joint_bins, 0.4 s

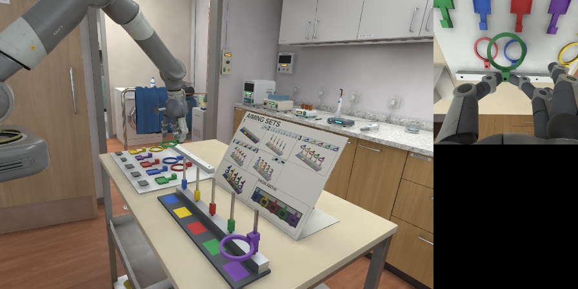R joints 12 37 16 95 -28 51 -77, 675 3 124, 11 0 -99, 26 96 3, 9, tips 0 -18 174, 30 94 177, 0 14 176, -30 99 175. Torso joints 785. Base. Camera -36 -833 431, 72 63 -29, 67 -74 5

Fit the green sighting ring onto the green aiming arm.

166 108 132 151 139 124 93 0 128 128 128 128 128 128 128 128 128 128 128 128 128 128 128 128
